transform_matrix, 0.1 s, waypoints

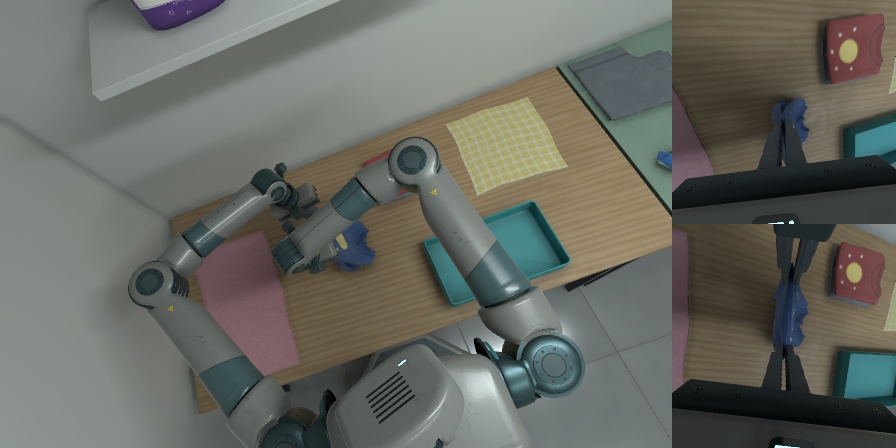R 488 88 173, 20 -25 -95, -3 -97 25, 6. L 619 91 174, -3 -26 -97, 0 -97 26, 7. Base. Camera 118 -25 1207, 41 7 -91, -30 -93 -20
right matrix: 0.980 -0.029 0.196 0.488 0.021 -0.968 -0.251 0.088 0.197 0.250 -0.948 0.173; gripper: 0.006
left matrix: 0.999 -0.005 -0.035 0.619 -0.014 -0.966 -0.257 0.091 -0.032 0.258 -0.966 0.174; gripper: 0.007
base: 0.000 0.000 0.000

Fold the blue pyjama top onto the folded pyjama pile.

right matrix: 0.975 -0.037 0.217 0.497 0.030 -0.954 -0.297 0.037 0.218 0.297 -0.930 0.250
left matrix: 0.999 0.003 -0.049 0.628 -0.009 -0.972 -0.233 0.041 -0.048 0.233 -0.971 0.241; gripper: 0.006
